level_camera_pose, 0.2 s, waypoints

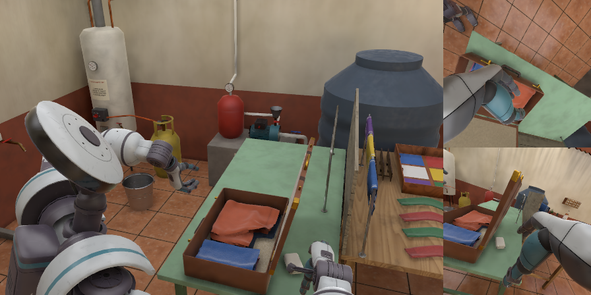R 255 854 860, -13 91 40, 40 -32 86, 117, tips 21 -11 153, 30 125 155, 6 127 155. L -138 790 1351, 67 30 68, 21 -95 22, 36, tips 21 -30 153, 29 -86 154, 6 -86 155. Base. Camera 1114, -1 44 90, 100 2 0
R564713465487591540540468586117t500500500i500500500m500500500 L466698588567530568521405522036t500500500i500500500m500500500 B500500500

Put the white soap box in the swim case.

R565720474483592535533472590117t500500501i500502500 L466698588567530568521405521036
